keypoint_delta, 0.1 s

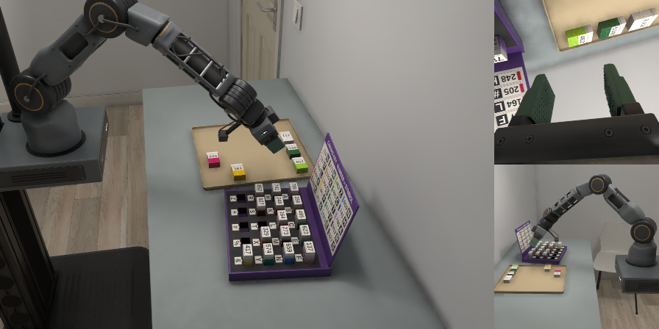R 77 655 1023, 49 81 33, -33 -18 93, 61. Base. Camera 804, 1 59 81, 100 -2 0

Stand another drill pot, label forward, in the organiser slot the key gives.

R544516539482513473486521485 B500500500
